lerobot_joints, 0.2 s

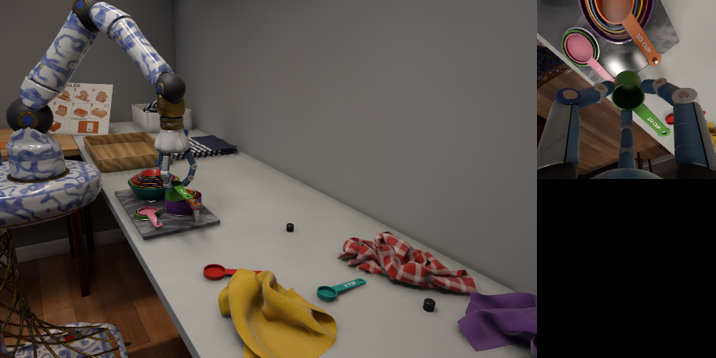R joints 8 29 -44 110 25 52 4, 369 -293 144, 0 0 -100, 36 -93 0, 42, tips 0 -27 147, 26 15 146, -27 16 147. Torso joints 578. Base. Camera 65 -1258 503, 50 80 -33, 85 -52 4
{"j1.pos": 7.9, "j2.pos": 28.9, "j3.pos": -44.4, "j4.pos": 109.6, "j5.pos": 25.1, "j6.pos": 51.7, "j7.pos": 4.4, "grip.pos": 30, "thumb_x.pos": 0.0, "thumb_y.pos": -26.6, "thumb_z.pos": 146.7, "index_x.pos": 25.9, "index_y.pos": 15.1, "index_z.pos": 146.4, "middle_x.pos": -26.6, "middle_y.pos": 15.8, "middle_z.pos": 146.8, "t1.pos": 578.1, "forward.pos": 0.0, "left.pos": 0.0, "turn_left.pos": 0.0}

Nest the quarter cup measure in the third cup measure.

{"j1.pos": -1.1, "j2.pos": 28.4, "j3.pos": -45.9, "j4.pos": 110.7, "j5.pos": 25.6, "j6.pos": 52.1, "j7.pos": 11.4, "grip.pos": 20, "thumb_x.pos": 0.0, "thumb_y.pos": -16.9, "thumb_z.pos": 143.6, "index_x.pos": 15.2, "index_y.pos": 8.2, "index_z.pos": 142.6, "middle_x.pos": -14.7, "middle_y.pos": 7.8, "middle_z.pos": 142.7, "t1.pos": 577.2, "forward.pos": 0.0, "left.pos": 0.0, "turn_left.pos": 0.0}
